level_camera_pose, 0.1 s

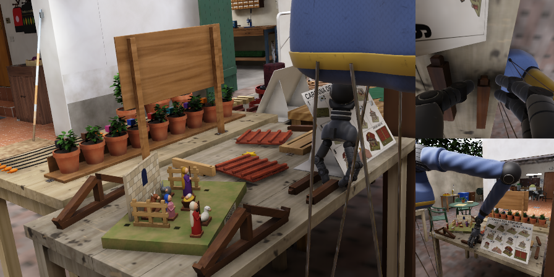R 339 527 1338, -16 96 -22, 75 -3 -66, 37, tips 0 -31 176, 15 29 178, -15 29 178. Base. Camera 554, -2 26 96, 100 9 0
R585632584484596478575497434037t500500500i500500500m500500500 B500500500

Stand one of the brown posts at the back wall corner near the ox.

R585632584484596478575498434032t500504500i500496500m500496500
